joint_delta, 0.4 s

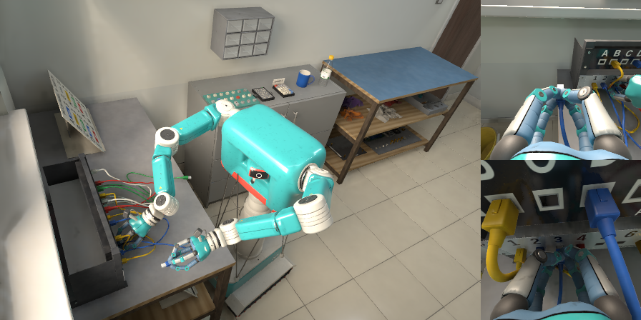R joints 93 20 -83 64 37 -71 -130, 704 -56 84, 80 -17 -58, -57 -53 -63, 1, tips 0 0 119, 6 0 123, 0 14 122, -16 0 122. L joints 119 54 -127 112 0 -49 -90, 637 163 178, 93 -26 -25, -1 -72 70, 7, tips 0 5 120, 4 0 121, 0 -15 122, -15 0 122. Torso joints 294. Base. Camera 992 663 1164, -58 -49 -66, -73 67 14

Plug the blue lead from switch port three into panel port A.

R499487500455502526481499t500518483i465500466m500466471r535500472 L499499500497500503500493t500480484i469500470m500534473r535500471 B500500500
